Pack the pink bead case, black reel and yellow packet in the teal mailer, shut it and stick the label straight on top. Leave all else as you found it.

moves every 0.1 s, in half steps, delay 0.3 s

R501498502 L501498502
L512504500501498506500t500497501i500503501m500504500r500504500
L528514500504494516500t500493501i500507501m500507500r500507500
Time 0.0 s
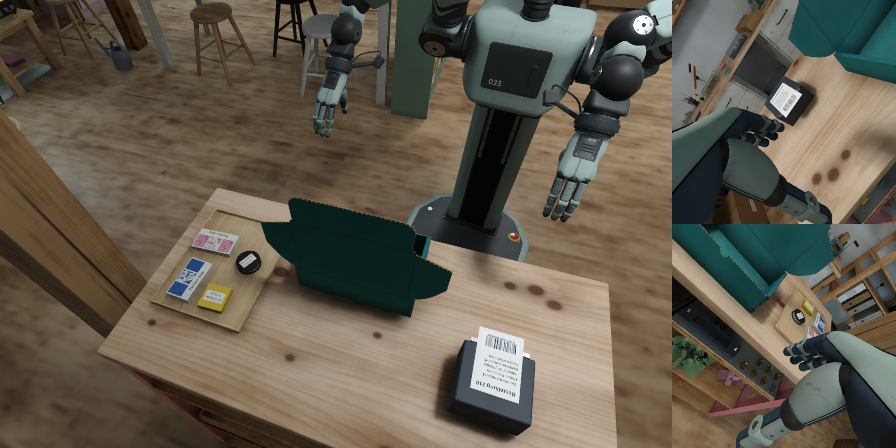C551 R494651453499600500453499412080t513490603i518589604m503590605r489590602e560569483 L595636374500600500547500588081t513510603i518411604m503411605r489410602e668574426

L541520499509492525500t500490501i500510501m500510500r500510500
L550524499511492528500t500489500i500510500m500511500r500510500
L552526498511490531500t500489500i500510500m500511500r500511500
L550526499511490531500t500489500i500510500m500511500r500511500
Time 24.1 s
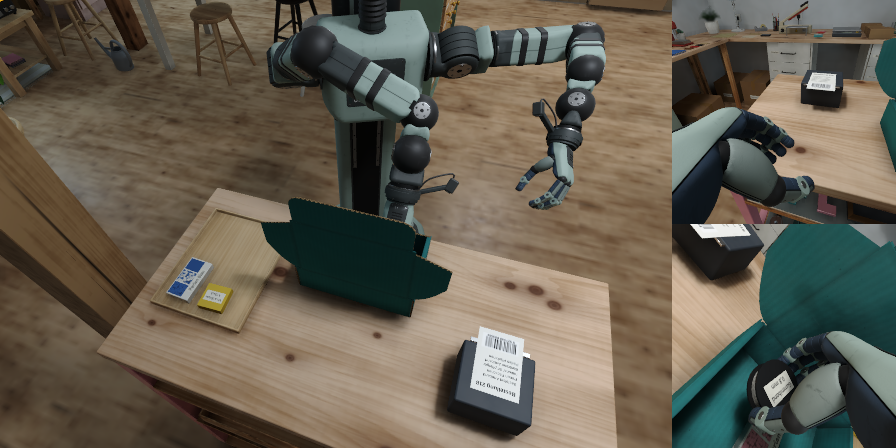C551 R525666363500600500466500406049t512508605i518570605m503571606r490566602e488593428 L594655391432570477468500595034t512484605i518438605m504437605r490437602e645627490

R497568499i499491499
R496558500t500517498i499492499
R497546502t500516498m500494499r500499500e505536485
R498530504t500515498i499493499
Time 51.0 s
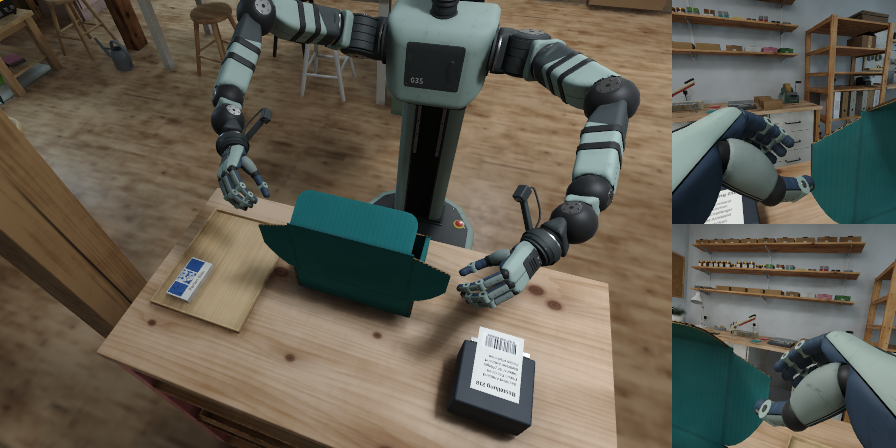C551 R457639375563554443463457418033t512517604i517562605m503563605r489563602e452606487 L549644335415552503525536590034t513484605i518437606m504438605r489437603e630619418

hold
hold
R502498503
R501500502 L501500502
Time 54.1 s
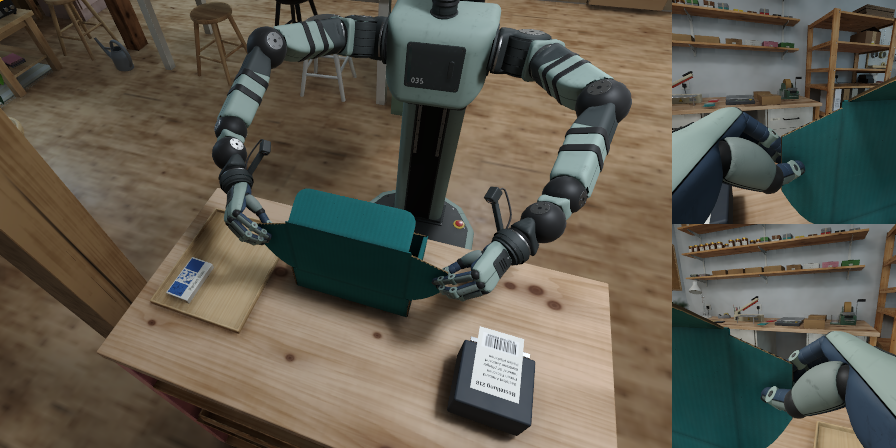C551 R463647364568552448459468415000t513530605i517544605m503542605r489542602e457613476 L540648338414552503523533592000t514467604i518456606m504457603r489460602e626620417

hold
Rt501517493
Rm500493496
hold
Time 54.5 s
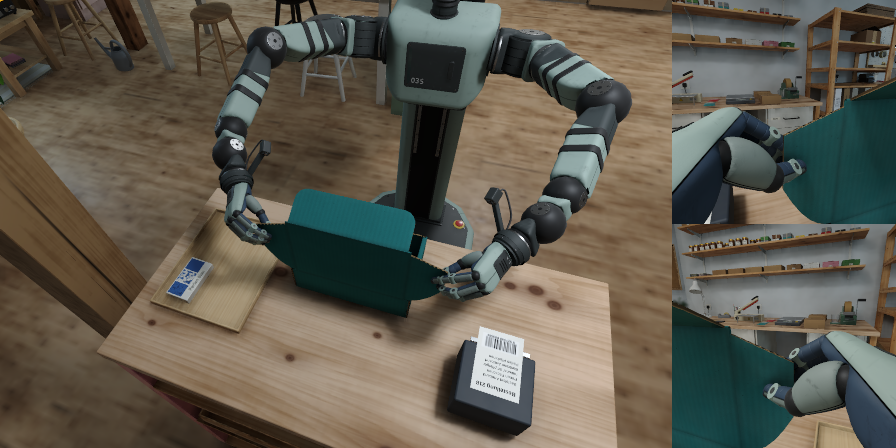C551 R463647364568552448459468415000t513533604i517545605m504542605r489539603e457613476 L540648337414552503523532592000t515468604i520456606m504458603r490462602e626620417

hold
R503496505 L502494503
hold
Lt499482493i496515494r500501499
hold
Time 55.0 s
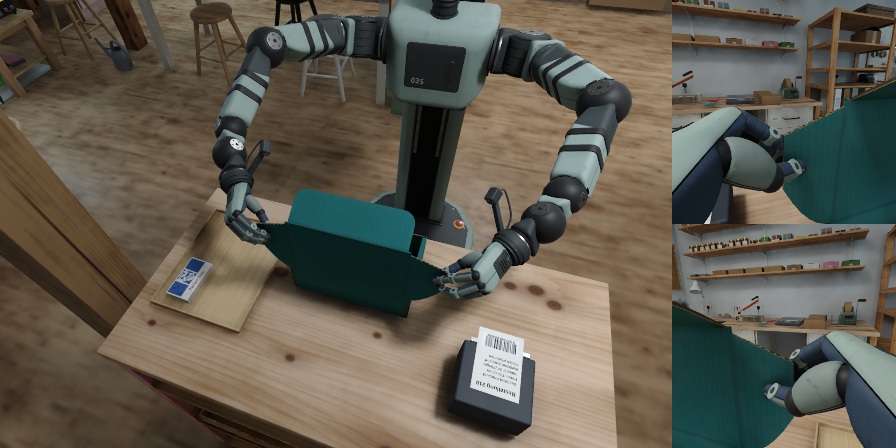C551 R463647364568552448459467415000t513533604i517545605m504542605r489539602e457613476 L540648337414552503523533592000t515468604i520456606m504458603r490462602e626619417

hold
hold
R504496507501516497500 L502498511500486500500
R508496514501530497500 L503496517502470499500
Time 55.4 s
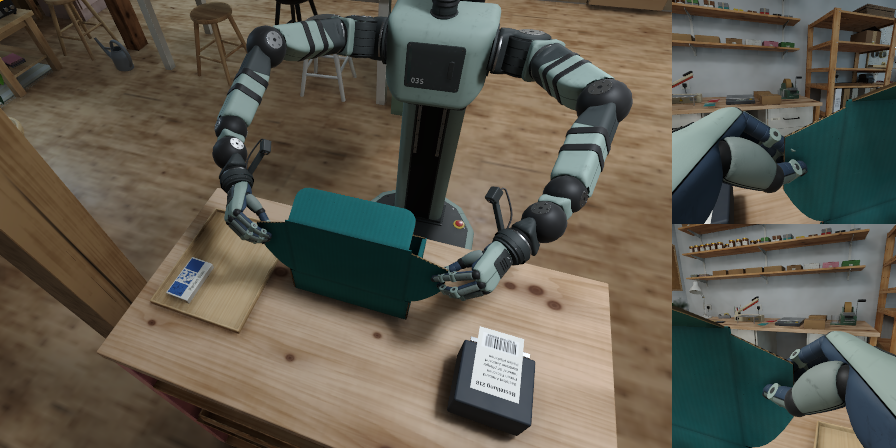C551 R463647364568552448459467415000t513533604i517544605m504542605r489539602e457613476 L540648337414552503523532592000t514469605i521458606m504458603r490462602e626619417

R514494520502534499500 L504494523503464501500e521480509
R514496520505536497500 L504496523503464501500
R513498515506536494500i500492497r502495497 L501498522505464501500
R515500514507536492500 L499500522508464502500
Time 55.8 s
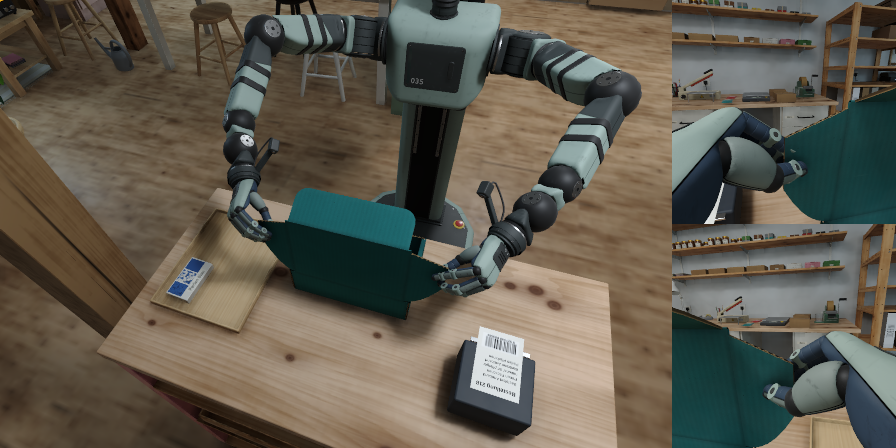C551 R463646366558551437444469423000t513533604i517544604m504542605r489540603e457605481 L540647339415552489506530595000t514469605i521458605m504458603r490462602e631615419

R518500515507536489500e514476501 L497498523509466504500
R521498516509536488500 L493498525512466505500
R525496516508534486500 L491498528513466506500
R528498516507532484500 L488498532512466509500
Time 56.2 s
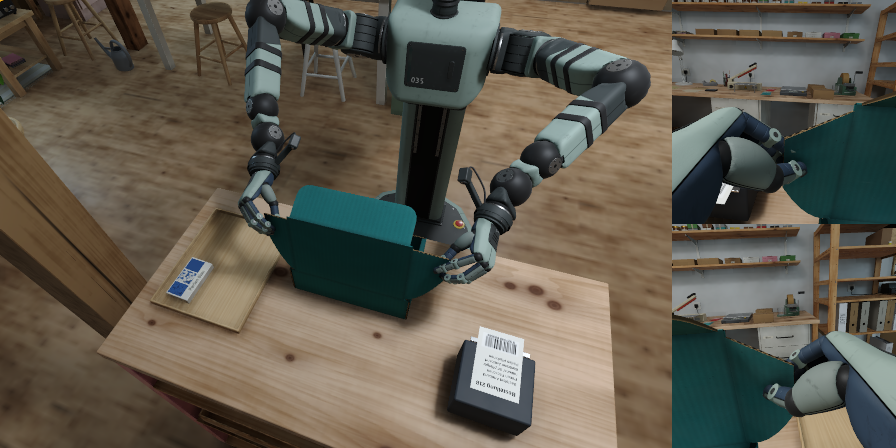C551 R465647369542551425424476440000t513533604i517543605m504542605r489542603e459598483 L541647343420552470480524595000t514469605i521459605m504458603r489461602e631611420

R531500517507532484500 L487500533512468509500t501481492i495514494m500503499r501504498
R533502518507530484500 L483502535515470510500
R535502517504530484500 L481502536515470510500
R537504516504528484500i500493497r500497498 L481504536512472509500i498512495
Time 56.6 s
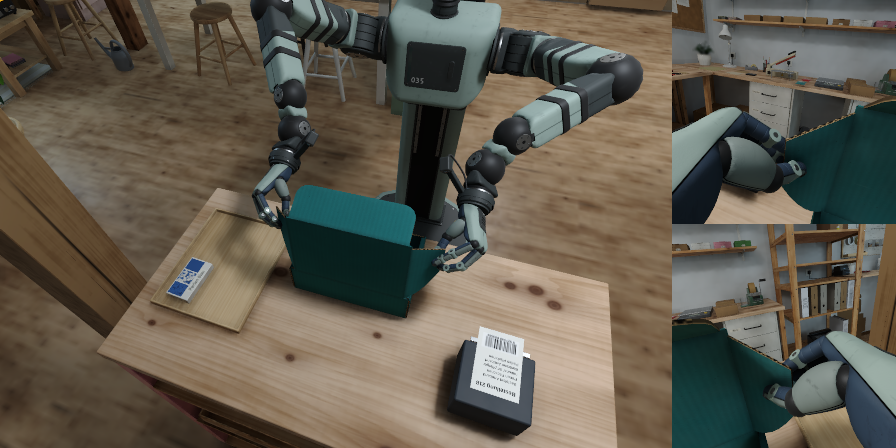C551 R470647372529552419409488460000t513532604i517543605m504542605r490540602e464593481 L540648348427552456456513589000t513469605i520459605m504457603r489460602e624608420

R537506513504526484500 L480506534510474510500
R537510513504524486500 L481508532510476510500
R536514514504518486500 L482512533510482510500i495514493m500501499r501502499
R534518515504512486500 L487516533508486509500r501500500e459498505
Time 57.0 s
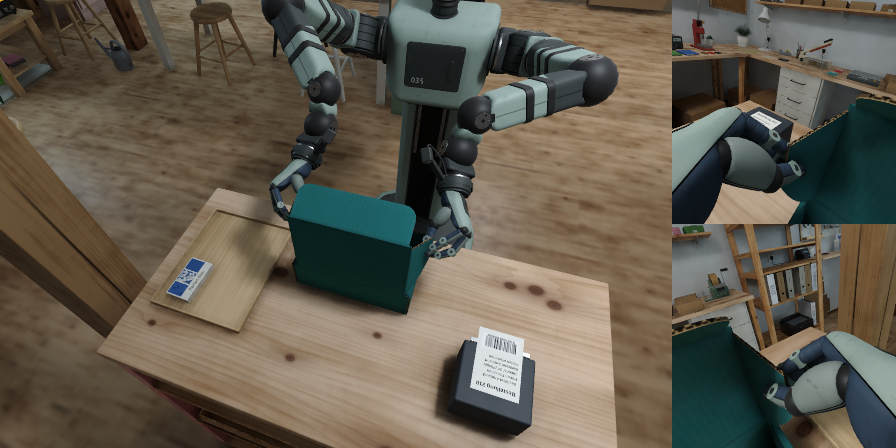C551 R476647376517552416402500480000t513532604i517544605m504542605r490539601e472591475 L537649355433552446438501578000t514470605i521459605m503459603r490462601e612608419

R531524517503506489500 L492520530501494509500e473490506
R525528520m499489495r501497499 L498526529496500509500i497514493r500499500e489492504
R521532520502498496500 L502530527493502508500e495496503
R519534517 L502532524493502508500e490496503
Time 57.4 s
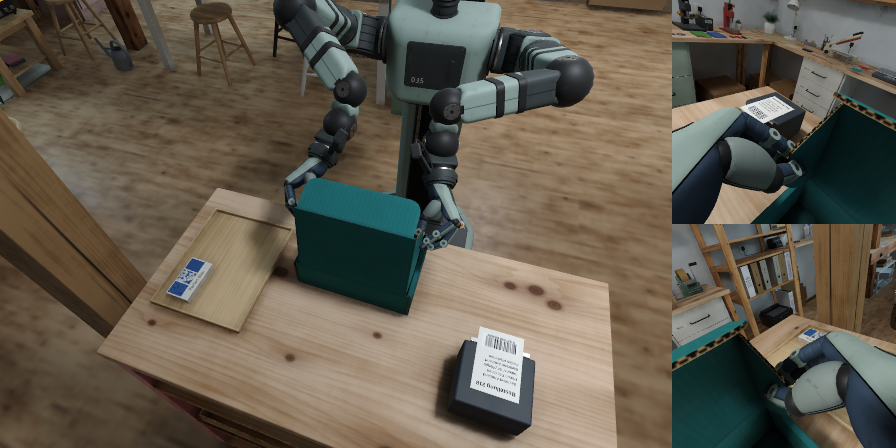C551 R480650379511551415401507492000t513533604i518545605m505545606r489540602e478591471 L535652360436549441430493571000t513469604i519457606m503458603r491462601e604607420

R514536517t501516493i499490496m503491495 L503534521492504507500e488498502
R512538516503496498500 L504536519491504505500t503481493i498515494m501504498e488500502
R510538513502496499500 L504538516491504505500e487510498
R509534511502496499500 L503536514493504504500
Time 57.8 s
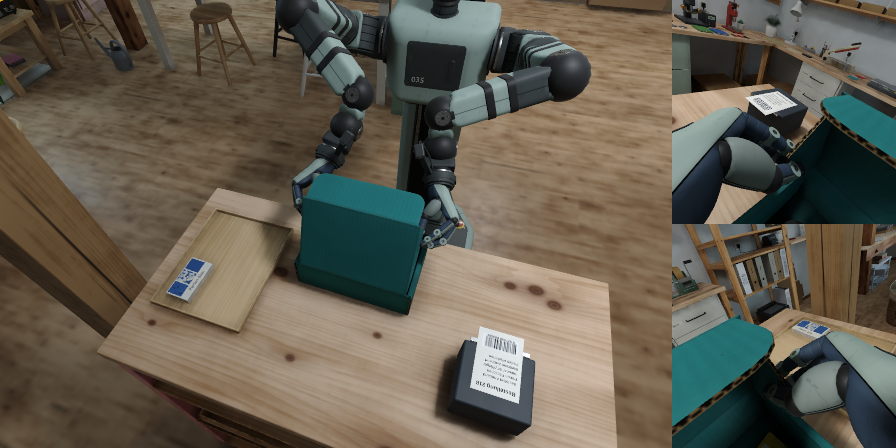C551 R482655383510551415401507492000t514533604i518546605m501544606r489540602e478592469 L537657365433540438430494571000t512469604i518456606m503457603r490461602e602606421

R507526505t499515494m502489494 L501526509497504502500
R505516501502496496500
hold
hold
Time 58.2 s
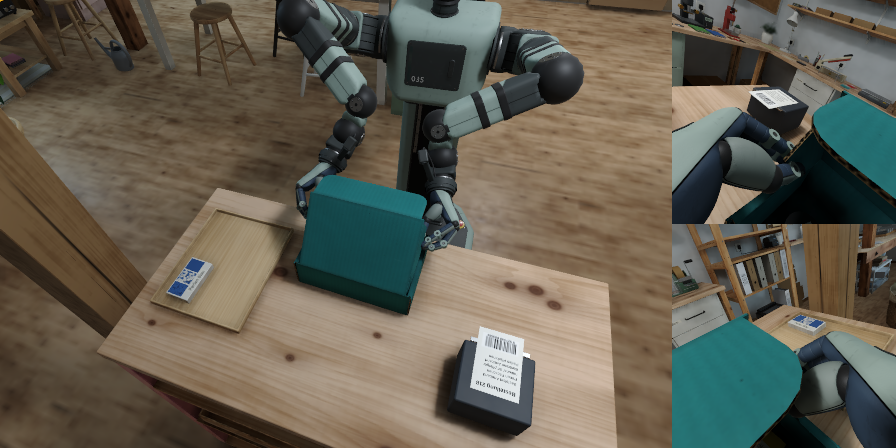C551 R483661386510551415400505491000t515533603i517546605m503545606r490538601e478594468 L538662367431533436432497573000t512469604i518456606m504456604r490462601e600608420

Rt498511496i500492497m499490495 L497506502504498500500t505482493m500505497
R505506497500496496500t499504499i500497499m499496499 L495506503504492500500e473500506
Rt500499500i499500500m501500500 L496506505502492499500
Ri499500500m501501500r500501500 L496506505502494499500t504483493i498514494e473496509
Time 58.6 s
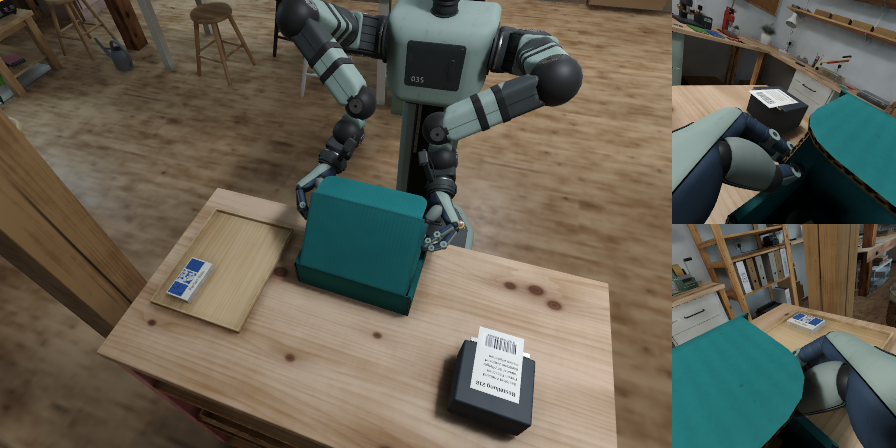C551 R483661386510551415401505491000t515533603i518546605m504546606r490537601e478594468 L538662367431533435431497572000t512469604i518456606m504457604r490462601e600608420

Ri500501500m501501500r500502500 Lt504484494
Rt501500500m500501500 Lt503484494i498513494
Rt500497500i500502500m500503500r500504500 Li497513494
R505500504t499492500i500507499m500509499r500509501 L498502504i498512495
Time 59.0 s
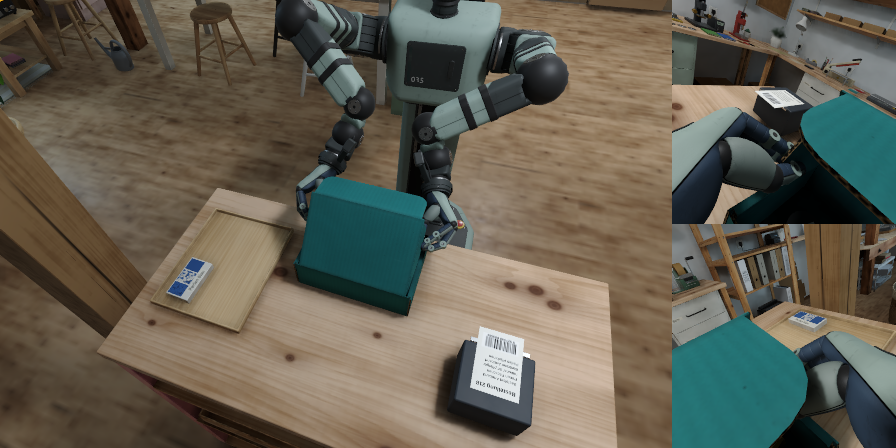C551 R483662386512551415401506490004t515531604i517549606m505547607r490538601e478595468 L538663367435534432427497568000t513469604i519458606m504458603r490462601e594608422

R506502522500488500500t498487500i500511498m500514498r500513501 Li501509496
R505500545503476501500t498486500i500514498m499516497r499520501
R493486568507474508500t499487501i500513500m499513499r500515501
R484468581511476515500t499488501i500510501m499509500r500515500e440474585 Li499512495
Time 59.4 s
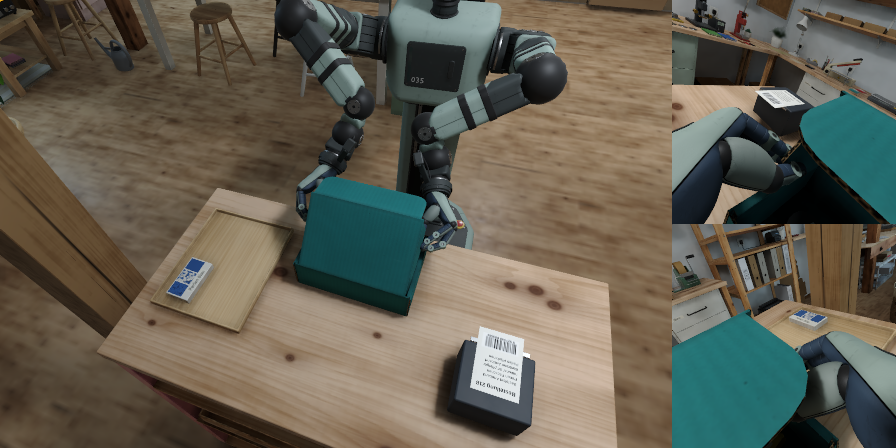C551 R484662388515551416401506486018t514524604i518556605m505556606r490546601e475594470 L538663367435534432427496568000t513469604i516458605m504458603r490462601e594607422

R481452568515478519500t499489500i500508501m499508501r500512500e448474590
R478442547518478524500t500492500i500506501m500506501r500512500e458478588 L502500503500500500500t501485494i497514494
R483440523517474522500t500496500i500504500
R489440504516472521500
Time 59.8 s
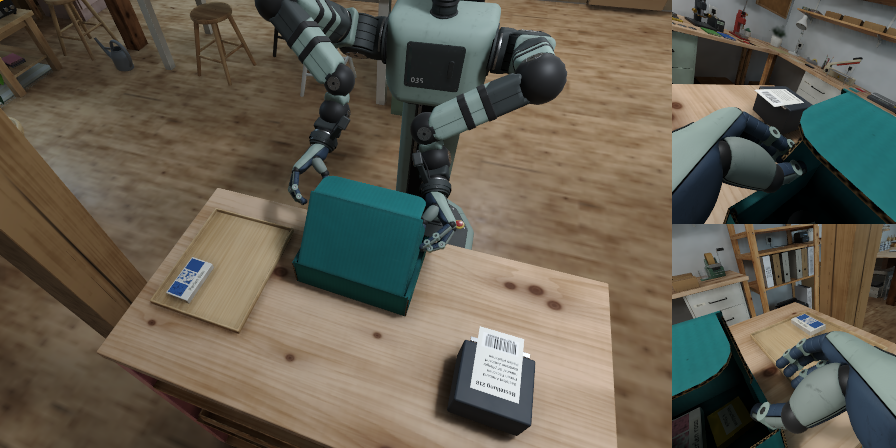C551 R481656403525560424405499469048t513509605i518570605m504570605r490566602e463588488 L537663367435534432427496568000t515469604i520457606m504457603r490462601e594607422

R490440494515470519500
R494442490515470519500
R501448486515470519500
R510454481514470517500
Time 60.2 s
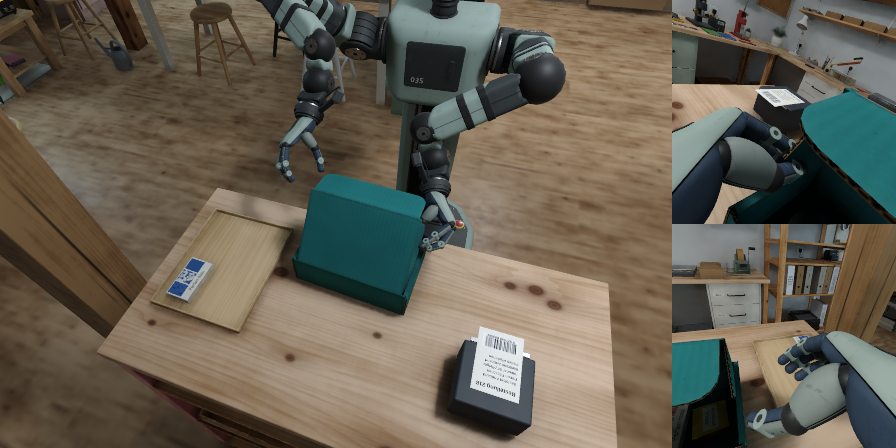C551 R478644406528573438414490449056t513505605i518574605m504573606r490574602e457586503 L537663367435534432427496568000t515469604i521458605m504458602r490462601e594608422

R521464472514470517500
R530474464515470519500
R544484456515470519500
R555492450514470517500
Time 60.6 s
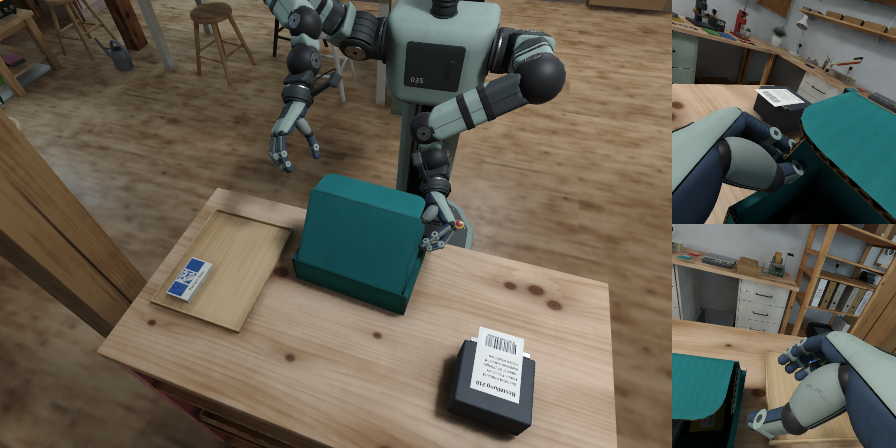C551 R479635401530583454430487430056t513505605i518574605m504574606r490574602e460583504 L537663367435535432427496568000t515469604i521458605m504459602r490462601e594608422

R559498446514470517500
R561502446514470517500
R573508447512474516500
R580512447510478513500
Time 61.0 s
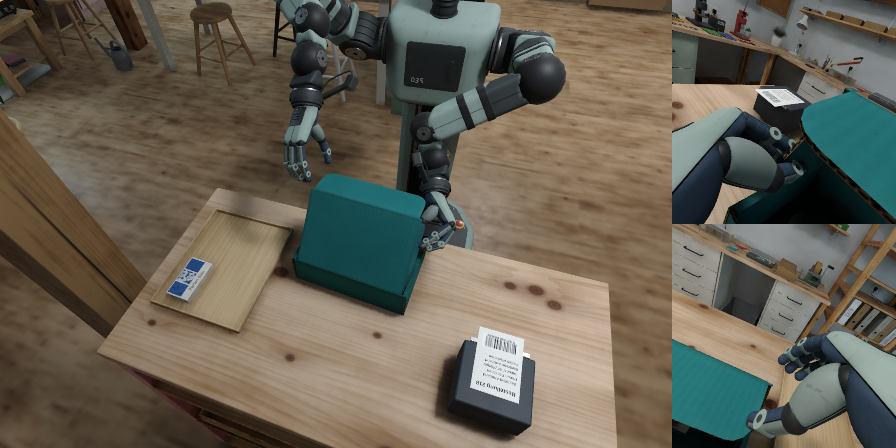C551 R490633391527592471450488414056t513505605i518574605m504574606r490574602e470580492 L537663367435535432427496568000t515470604i521458605m504459602r490462601e594608422

R570514462507488508500
R553516479502496503500
R527510494
hold
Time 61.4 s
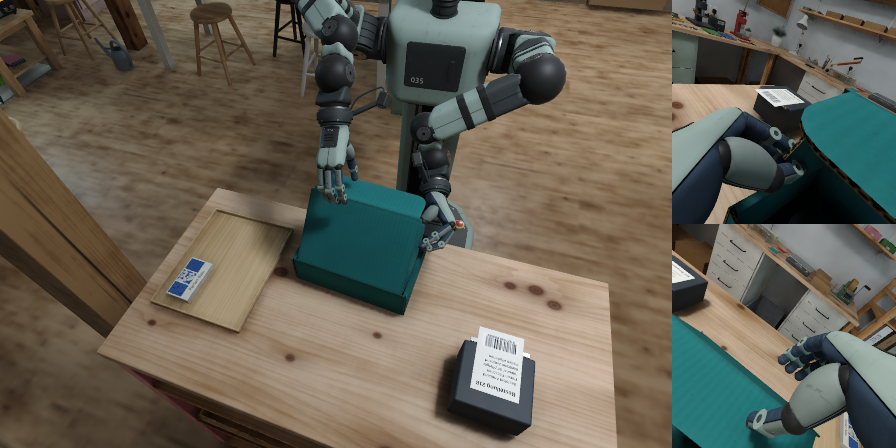C551 R505636380521596483466491406056t513505605i518574605m504574606r490574602e484580478 L537663367435534432427496568000t515470605i521458605m504459602r490462601e594608422

R499498503
hold
hold
hold
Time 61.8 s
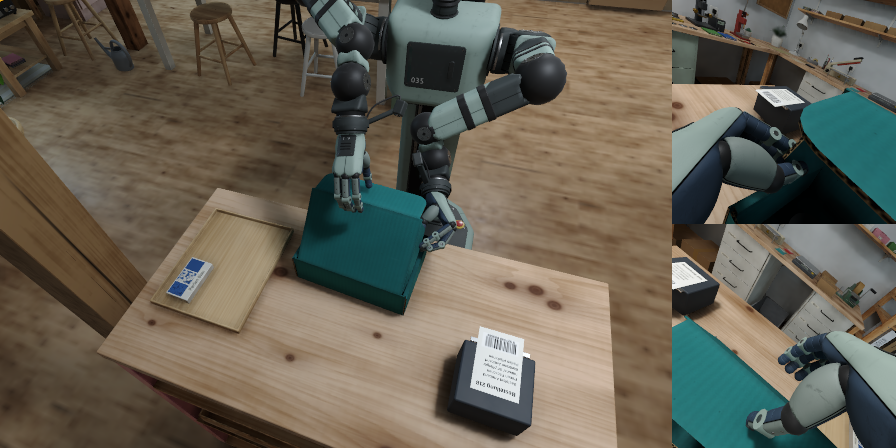C551 R509637379521596483466491406056t513505605i518574605m504574606r490574602e486580476 L538663367435534432427496568000t515470604i521458605m504459602r490462601e594608422

L501502502
R499500503
hold
Lt499483494i495513494m500502499
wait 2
R503514505505508497500 L501502502i499511495
